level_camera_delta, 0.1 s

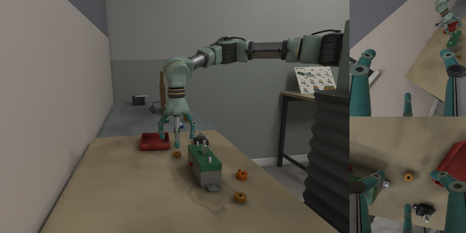R 3 264 784, 0 100 0, 0 0 100, 108, tips 0 -62 147, 54 31 146, -53 31 147. L 272 11 214, -89 11 44, 46 21 86, 142, tips 0 82 147, 71 -41 147, -71 -41 147. Base. Camera 337, 0 23 97, 100 2 0

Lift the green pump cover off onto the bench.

R515474476500528500499t500500500i500500501m500500500 L500500500500500500500 B500500500
